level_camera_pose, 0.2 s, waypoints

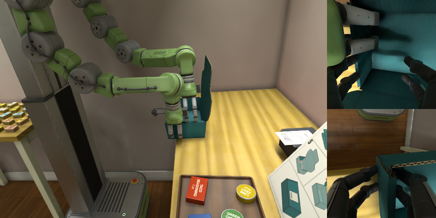R 5 494 745, 2 98 20, 9 -20 97, 6, tips 18 -12 144, 18 10 144, -18 11 144, -18 -11 144. L 75 438 790, 2 98 -20, 7 20 98, 83, tips 18 48 146, 18 -51 145, -18 -50 146, -18 48 146. Base. Camera 521, -5 44 89, 99 10 0
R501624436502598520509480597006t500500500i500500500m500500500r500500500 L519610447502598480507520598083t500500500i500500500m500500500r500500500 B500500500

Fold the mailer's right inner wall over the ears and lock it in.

R501624436502598520509480598000t500504499i501497499m501495498r501503500 L517615450502598481507518598073t500501500i500504501m500503500 B501500500
